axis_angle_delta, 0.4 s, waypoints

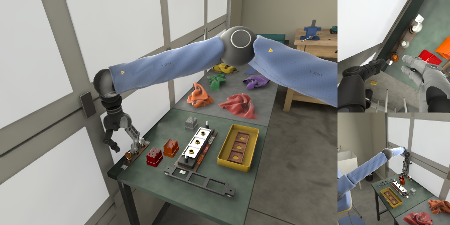R 974 78 887, -2 -1 -100, -80 -60 2, 43, tips 0 -33 176, 15 32 178, -15 33 178. Base. Camera 373 522 1465, 53 -68 -51, -82 -57 -9

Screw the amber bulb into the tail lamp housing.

position: 0.0 -0.2 -3.7; rotation: 0.23 -0.94 -0.26 0.5; gripper: 4.3; thumb: 0.0 0.0 0.0; index: 0.0 0.0 0.0; middle: 0.0 0.0 0.0
base: 0.0 0.0 0.0
